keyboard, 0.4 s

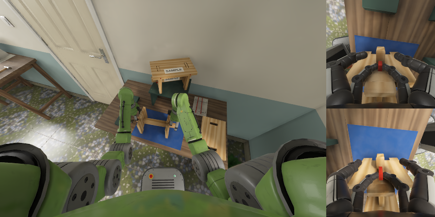R 75 698 346, -5 100 0, -19 -1 -98, 86, tips 18 -51 147, 18 51 146, -18 11 146, -18 -10 146. L -196 716 399, 5 100 -2, 19 1 98, 56, tips 18 36 136, 18 -36 136, -18 -11 147, -18 10 147. Base. Camera 837, 0 83 55, 100 0 0

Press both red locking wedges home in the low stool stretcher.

R> d1 f1 L> d2 r1
